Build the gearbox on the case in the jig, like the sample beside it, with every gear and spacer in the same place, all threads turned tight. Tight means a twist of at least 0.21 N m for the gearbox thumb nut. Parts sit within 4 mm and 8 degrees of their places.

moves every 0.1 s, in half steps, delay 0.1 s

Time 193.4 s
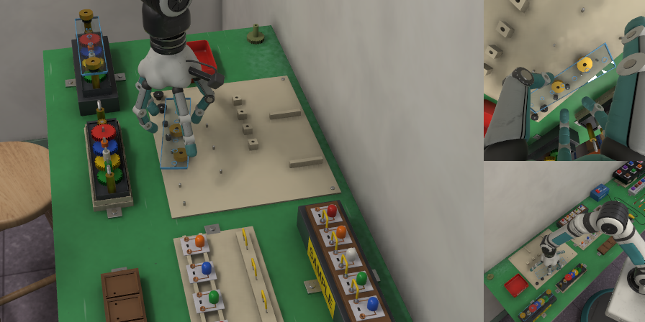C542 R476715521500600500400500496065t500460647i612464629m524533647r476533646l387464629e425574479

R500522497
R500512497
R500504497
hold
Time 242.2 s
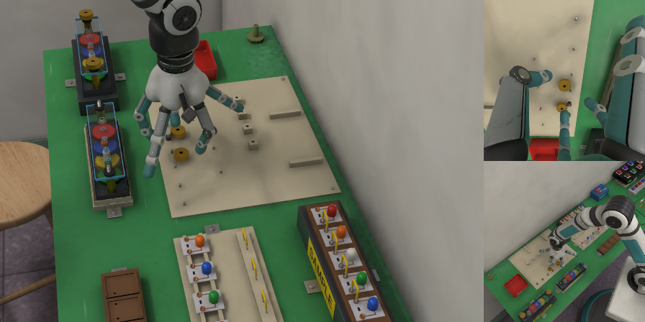C542 R481712507500600500422500563070t500457647i613463629m526535647r475535647l388463630e425571472

Rt500511500m493490500r506491500
Rt500506500m497495500r503495500
Rt500505500m497496500r503496500
Rt500504498i499500501m497497498r502497498l500501500
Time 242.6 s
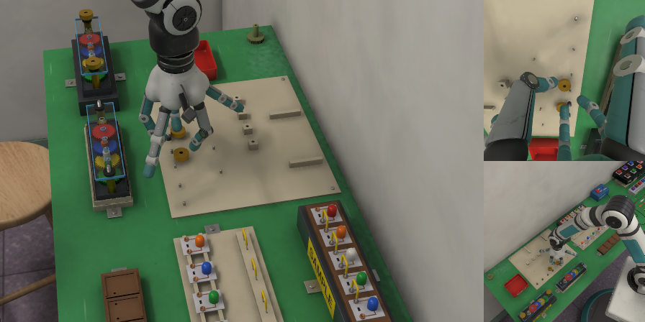C542 R481712507500600500422500563044t500470647i613463629m518524647r483524647l388463630e425571472

Rt500502500i499500500m499499500r501499500l500500499
Rm499499500
Ri501500499r500500501
R498500499i502500498
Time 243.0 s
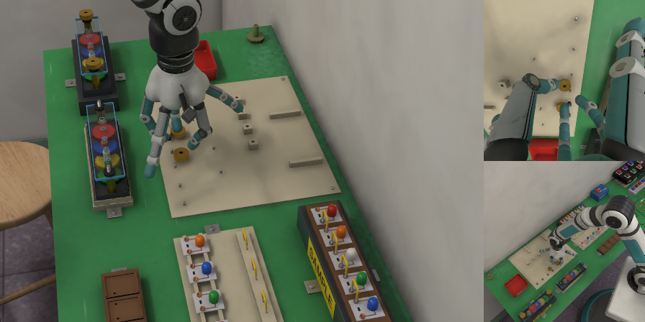C542 R481712507500600500422500563039t500473647i610464631m516523647r484522647l388464630e425571472

R498504499l500500501
R498512499i504499496
R498520499i502499498l500500501
R498528499
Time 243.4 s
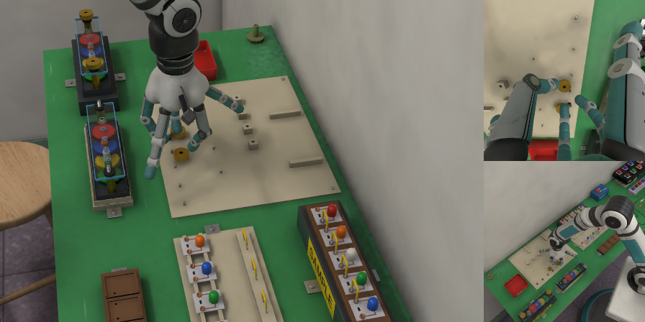C542 R481714507500600500422500563039t500473647i609465633m516522647r484522647l387463629e426572472

R498530499i503499497
R498528499l499500499
R500518497
R498510496
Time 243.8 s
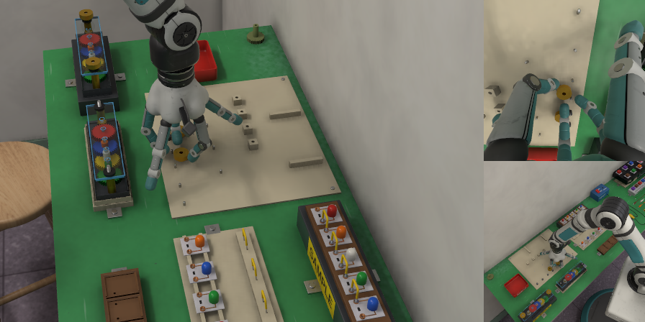C542 R480720507500600500422500563039t500473647i609464632m516522647r484522647l389464631e430575474

Ri504499496
hold
hold
Rt500504500i503499497m498498500r502497500
Rt500506500m497496500r503495500
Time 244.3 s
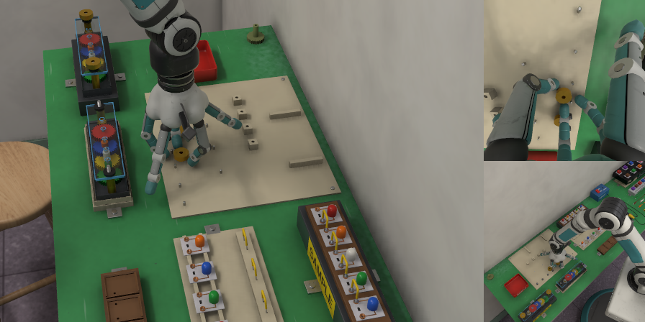C542 R480722507500600500422500563037t500474647i610465632m516522647r485521647l389464631e430576475

Rt500506500m497496500r503495500
Rt500506500m497496500r504495500
Rt500506500m497495500r504495500
Rt500501499m497495500r501499499
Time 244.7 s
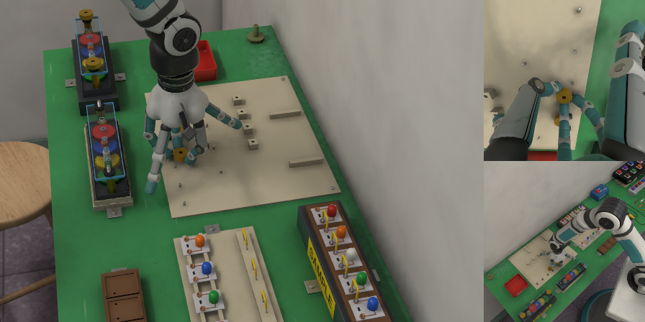C542 R480722507500600500422500563026t500480648i610465632m512518647r488517648l389464631e430576475

Rt500503498m499499499r502497498
Rt500507497i502499498m498497498r503495497l499500499
Rt500508497i498500501l503501502
Ri497501503m498497498r504494497l504501504
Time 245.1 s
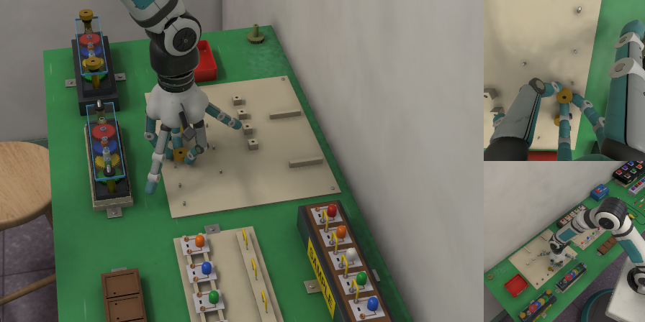C542 R480722507500600500422500563024t500481647i610464632m512516647r488517647l390464631e430576475

R500496500i496501503m497496498l504501503
R500490500l502501502
R498480496
R495466493502498501500i496501503l503501502
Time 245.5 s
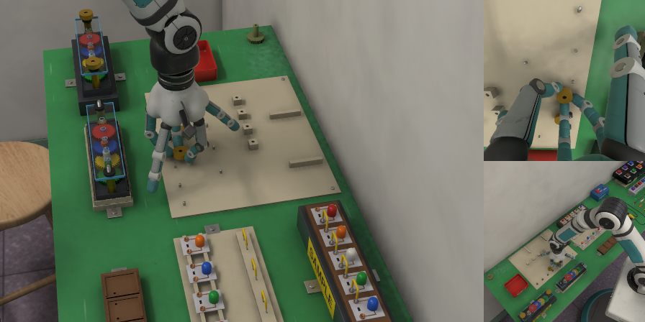C542 R480720507500600500422500563024t500481647i605466636m512517647r488517647l395466636e430575475

R489456488502492501500i495502504l502500501
R480452481500482500500
R471452472500474500500i498501501l503501502
R465454467500470500500m497496497l504502503
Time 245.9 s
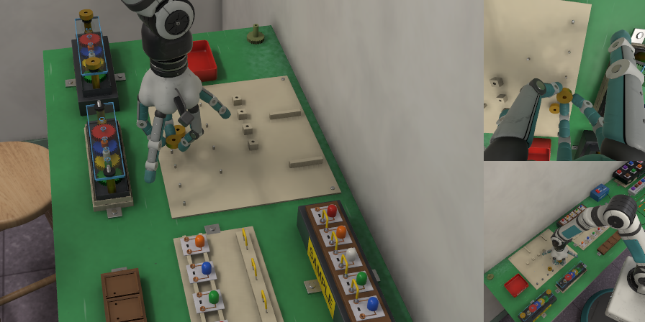C542 R477711504500600500417500555024t500481647i600467639m512517647r488517647l397466637e424570471

R461456463500468500500t500507497i499500500l505502503
R459460462500466500500t500508496i496501502m496495497r505493497l504501503
R459464462499464502500i494502504l505501503
R461466463499464502500i493502504l505501503
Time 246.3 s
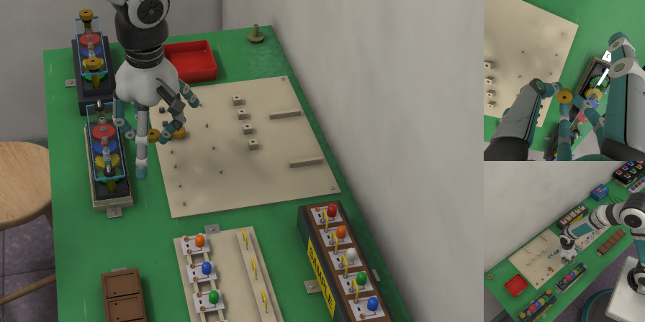C542 R469702497500600501406500533024t500481647i598468641m511517646r488517648l402468641e414563463

R461468463500466500500t500506497m497496498r504495497l502501501
R458472463500466500500i499500500r504494497
R458474463500466500500t500507497
R464478465500468500500t500506497i502500499
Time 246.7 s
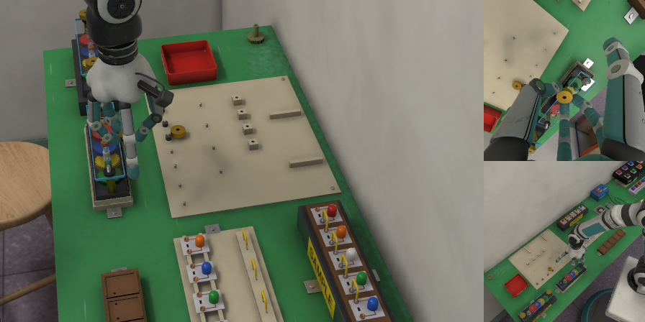C542 R459695488500600501400500504024t500481647i593470643m511517647r488517648l405469642e400557454

R468484469499472502500i502500499
R473490473499478502500
R478496480500482500500
R486502486500488500500
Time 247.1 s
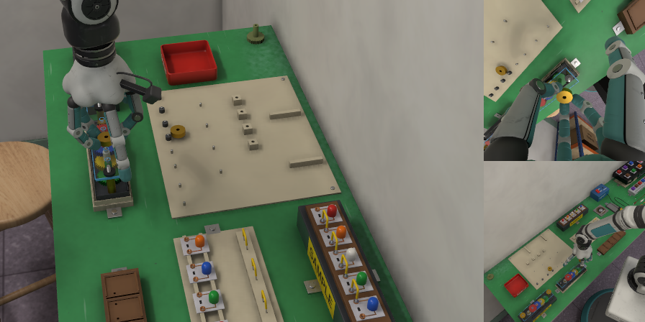C542 R454693483500600500401500487024t500481647i594470642m511517647r488517648l405469642e394555450

R492506491499492502500
R497508495
R500506497
hold
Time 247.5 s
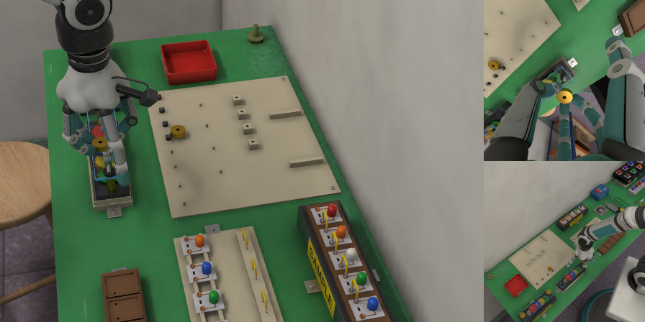C542 R452695481500600500402500482024t500481647i595470642m511517647r488517648l405469642e393555450

hold
hold
R498500499501500498500
hold
hold
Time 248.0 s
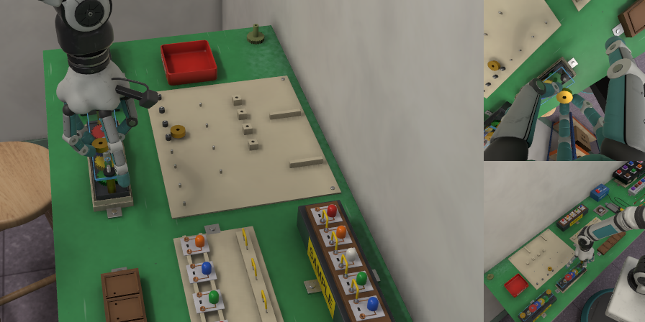C542 R452695482500600500402500482024t500481647i595470642m511517647r488517648l405469642e394555450

hold
R501502498
R504506495
R508514493
R510520490
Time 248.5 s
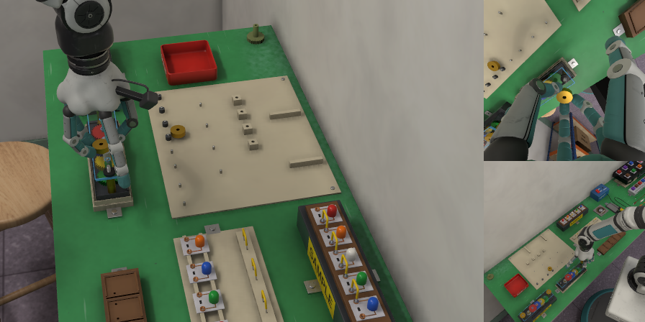C542 R452696481500600500402500482024t500481647i595470642m511517647r488517648l405469642e395556451

R508522493
R503520497
R500516500
R498514499
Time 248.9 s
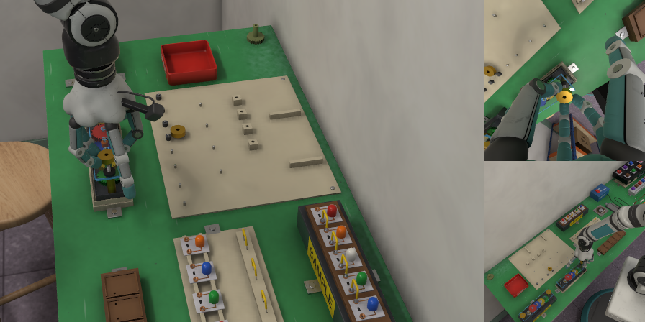C542 R454701480500600500402500482024t500481647i595470642m511517647r488517648l405469642e400557453

R500512497
R500510497
R501508498
R500508500500504500500
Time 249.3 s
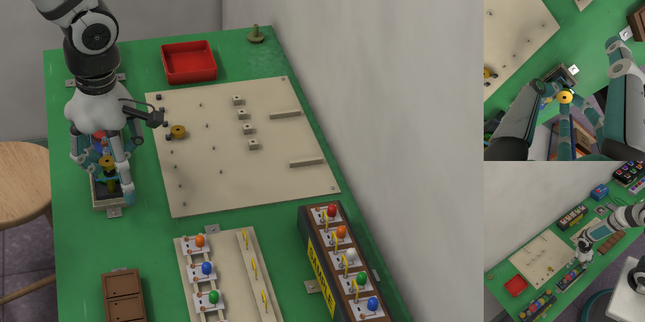C542 R454704480500600500402500482024t500481647i595470642m511517647r488517648l405469642e402557454

R498504499500526500500
R500500497500552500500r505494496
R500502497500580500500t500507497i499500500m496495497r505493496l501500500
R498502499500598500500t500508497i498500501l502500501
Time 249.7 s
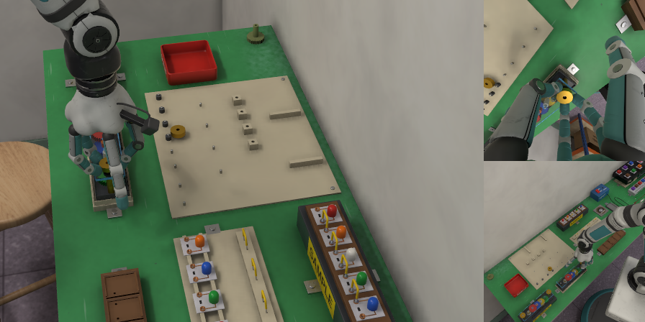C542 R454705480500600500400500502024t500481647i595470642m512516647r489517647l405469642e403557454

R498500499500606500500i497501502m495495497l503501501
R500500497500608500500i497501502m495496497l504501502
R498500499502608501500i497501502
R498500499502608501500
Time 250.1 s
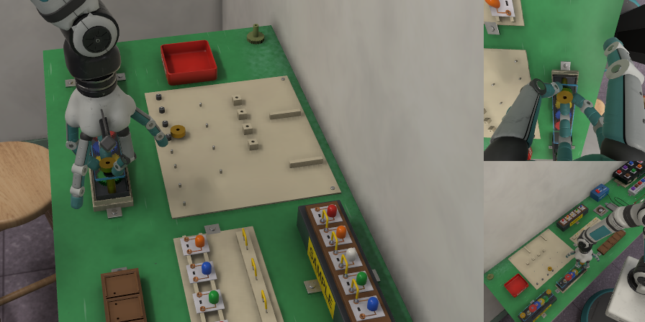C542 R454705480500600500429500570024t500481647i592470644m513516646r489517647l408470644e403557454

R498502499500608500500
R498502499500608500500t500508496i499500500m494496497r503493496l501501501
R498500499500606500500
R500500500502606501500
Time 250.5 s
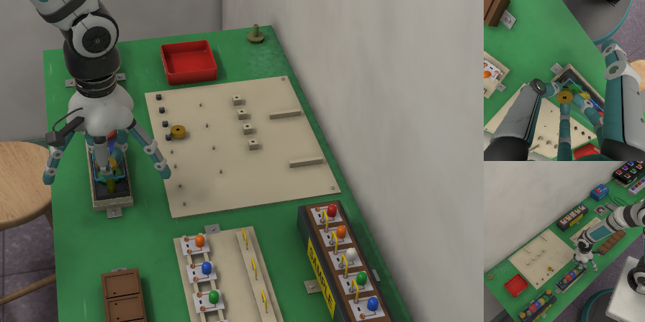C542 R454705480501600500502500600024t500481648i590471645m512516646r489516647l410470645e403557454

R500500500502608501500
R501500498500608500500
R501500498500606500500
R500500500500606500500
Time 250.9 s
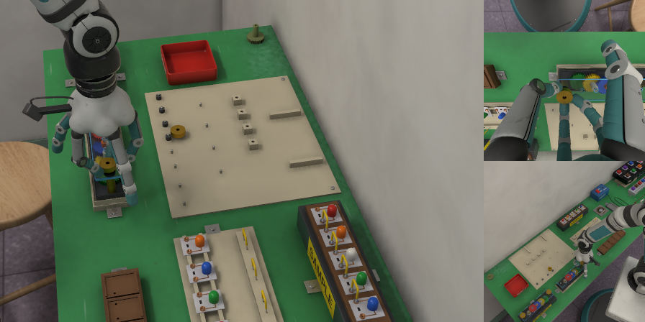C542 R454705480500600500573500568024t500481647i589471645m512516646r488516647l410471645e403558455

R501500498500608500500
R501500498500608500500
R501500498503606500500
R501500498501606498500
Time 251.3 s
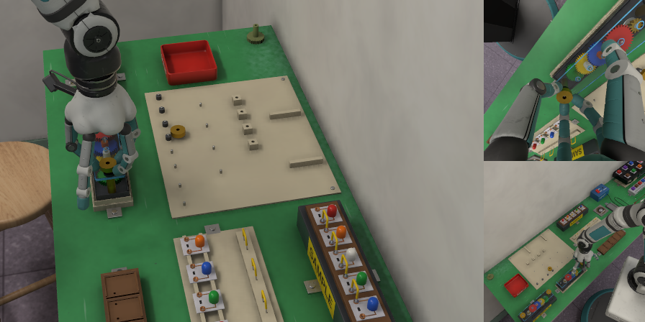C542 R454705480500600500599500485024t500481647i589471645m511516646r488516647l410471645e403558455

R500500497500608500500
R501500498500608500500
R501500498500606500500
R500500497500606500500
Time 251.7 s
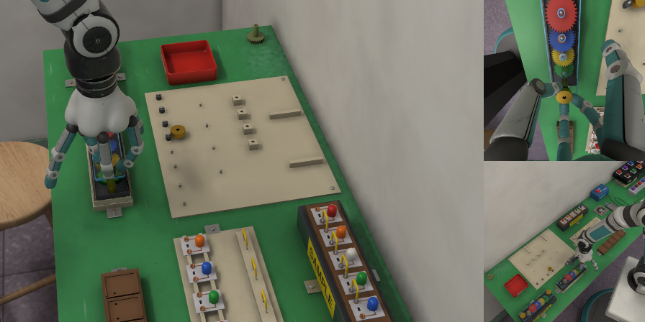C542 R454705480500600500566500425024t500481647i589471645m511516646r488516647l410471645e403558455

R500500497500608500500
R500500497500608500500
R500500497500606500500
R500500497500604500500
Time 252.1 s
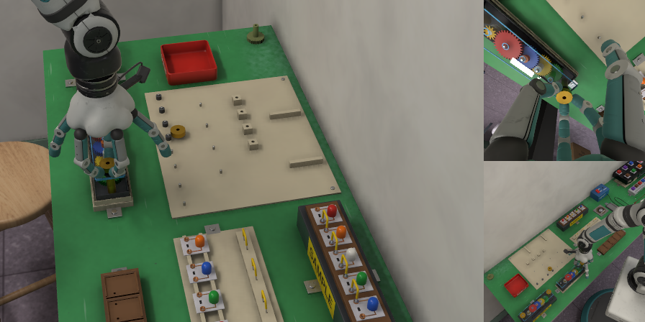C542 R454705480500600500491500400024t500481647i589471645m511516646r488516647l410471645e403558455

R498500499500588500500
R498500499500568500500
R500500497500538500500
hold
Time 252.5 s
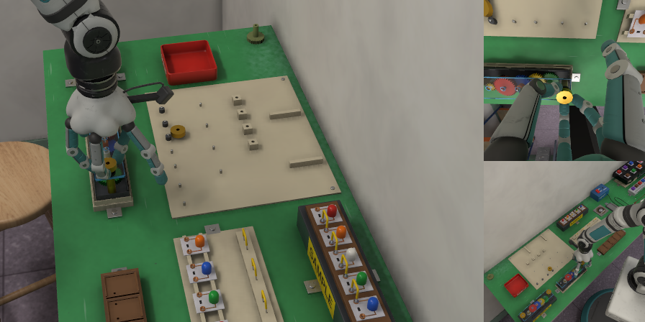C542 R454705481500600500432500426024t500481647i589471645m511516646r488516647l410471645e403558455

R498498499500502500500m497496498r504495498l500500499
Ri501500500r505494498l499499499
R500500497t500507497r504495498
Rt500505498i502500499m498498499r503496498l498499499
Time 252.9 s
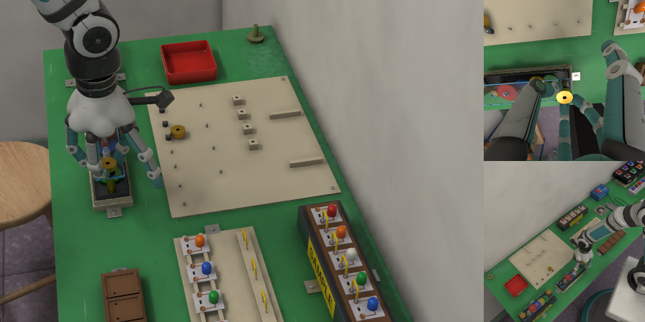C542 R454705481500600500428500431024t500481647i590471645m512516646r488517647l410471645e403558454

Rt500502499i499500500m499499499r501499499l500501500
Rt500500499m500501500r500500499l501501501
R500500497500502500500t500499500m500501500r499501500
Rm501501500
R498494499t500499500m501501500r499501500l501500500
R500484500t500497500m502503500r498503500
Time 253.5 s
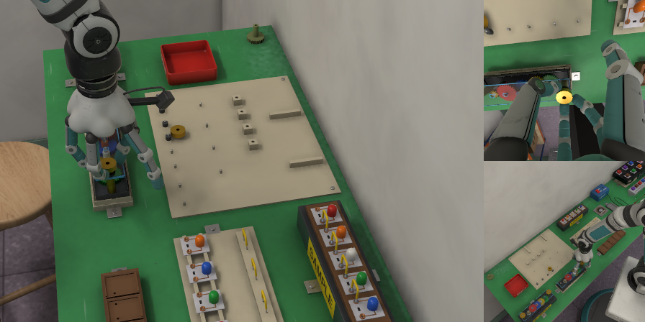C542 R454705480500600500428500431027t500479648i589471645m512518647r487518647l410471645e403558455

R503472503500496500500t500493499i508498496m504505500r497505499l492497496
R507464508500486500500i513496493l485495491
R512470520500470500500i513496492m502502500r498502499l485495491
R518480532500454500500t500499500i513496491r499501500l488496491
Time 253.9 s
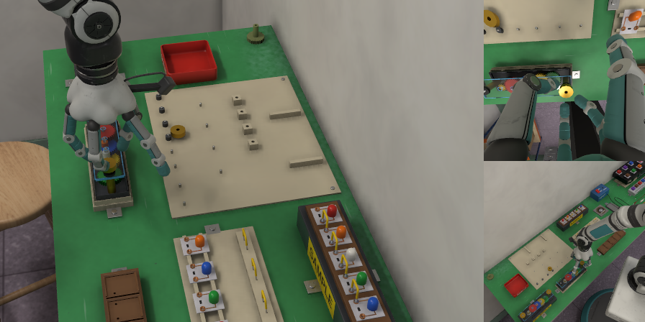C542 R455699482500600500433500426038t500473647i599468640m516522647r485522646l401468640e399556453

R526490541500440500500i511496491l490497492
R529496547500434500500i508497493l493497494
R529502550500430500500i505498496l495498496
R528504551503428500500
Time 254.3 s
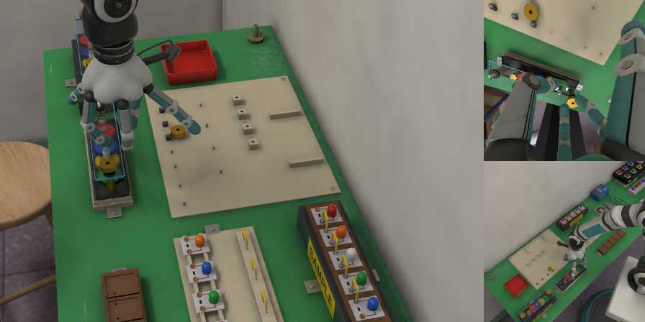C542 R460697492500600499472499404039t500472647i611464631m516522647r484522646l389464631e402558456

R529506550503428500500l499500499
R529510550500428500500
R529512550500428500500
R529514550501428498500
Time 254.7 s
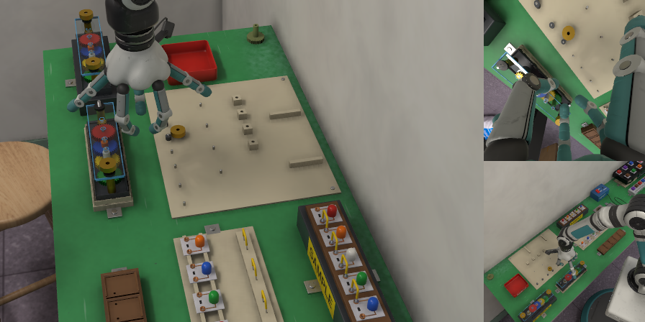C542 R467699503500600499527499404039t500472647i613463629m516522647r484522646l389464631e410561463

R529516550503428500500l498499498
R528518548502430501500
R528520545500434500500
R526522541501438498500
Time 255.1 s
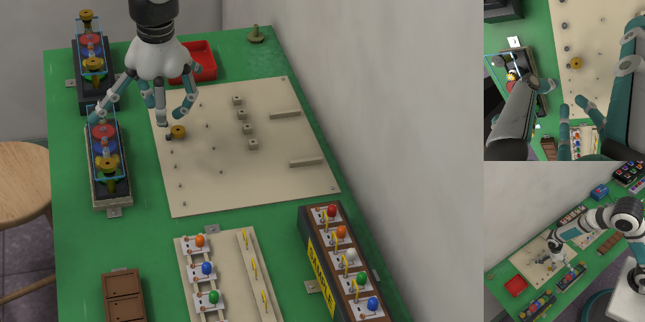C542 R473703514499600500572500431039t500472647i613463629m516522647r484522646l388463630e417566470

R521524535501448498500
R516524528501460498500
R510524516503472500500
R505522507502484501500
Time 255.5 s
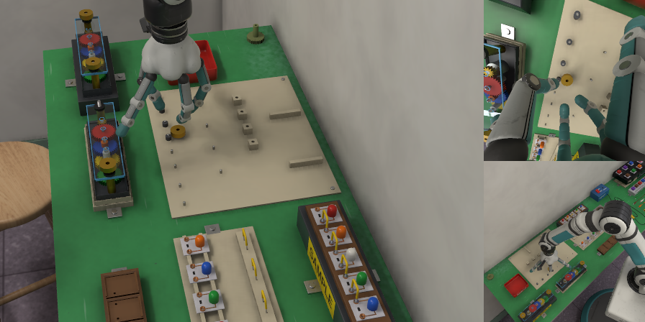C542 R477709522500600500592500461039t500472647i613463629m516522647r484522646l387463629e423572477

R503514503500494500500
R500508500
hold
hold
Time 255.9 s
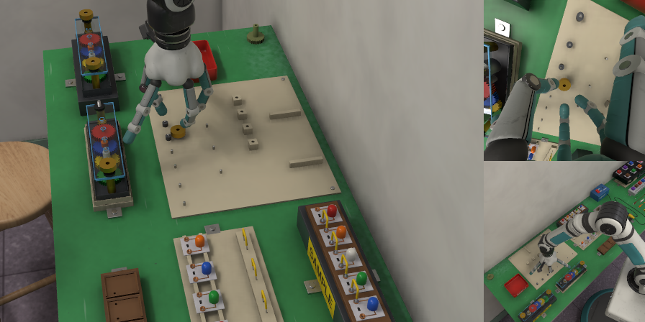C542 R478712523500600500594500465039t500472647i613463629m516522647r484522646l387463629e425574479

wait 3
R500502497
R500508497
R501520498
R501528498
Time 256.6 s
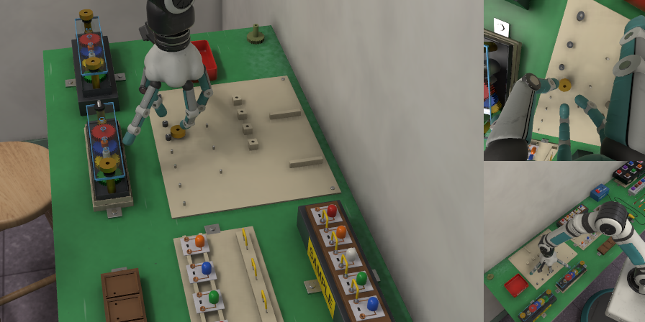C542 R478713523500600500594500465039t500472647i613463629m516522647r484522646l387463629e425575479

R500530500
R498528499
R500520497
R500512497
